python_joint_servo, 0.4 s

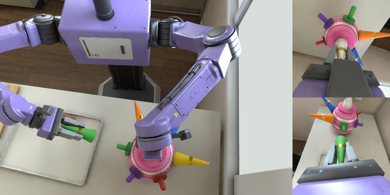R joints 120 57 74 113 124 53 -73, 477 -55 185, 14 80 -59, 96 5 29, 31. L joints 139 33 56 83 -14 -113 -14, 526 194 217, 1 0 -100, -100 -1 -1, 33. Torso joints 667. Base. Camera 642 190 927, -38 -3 -93, -5 100 -1
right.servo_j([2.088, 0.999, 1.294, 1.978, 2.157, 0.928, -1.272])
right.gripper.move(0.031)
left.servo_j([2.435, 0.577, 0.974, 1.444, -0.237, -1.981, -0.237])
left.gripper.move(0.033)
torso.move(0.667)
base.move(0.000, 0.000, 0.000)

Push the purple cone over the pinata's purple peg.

right.servo_j([1.789, 0.912, 1.417, 1.948, 2.324, 0.607, -1.444])
right.gripper.move(0.026)
left.servo_j([2.427, 0.584, 0.970, 1.458, -0.250, -1.969, -0.240])
left.gripper.move(0.023)
